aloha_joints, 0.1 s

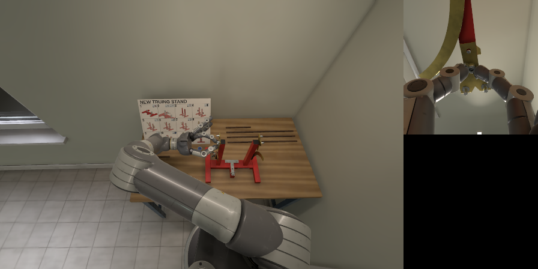R joints -81 78 -33 85 -61 113 27, 433 210 256, 21 -98 0, 96 20 19, 8, tips 0 -16 176, 30 123 158, 0 16 179, -30 126 156. Torso joints 974. Base. Camera 8 173 981, 54 12 -83, 22 -98 0
[-1.411, 1.364, -0.584, 1.481, -1.068, 1.973, 0.464, 0.05, 0.000, -0.016, 0.176, 0.030, 0.123, 0.158, 0.000, 0.016, 0.179, -0.030, 0.126, 0.156, 0.974, 0.000, 0.000, 0.000]

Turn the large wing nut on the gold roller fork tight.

[-1.459, 1.396, -0.654, 1.485, -0.990, 1.935, 0.888, 0.03, 0.000, -0.013, 0.175, 0.030, 0.126, 0.156, 0.000, 0.013, 0.177, -0.030, 0.126, 0.156, 0.974, 0.000, 0.000, 0.000]
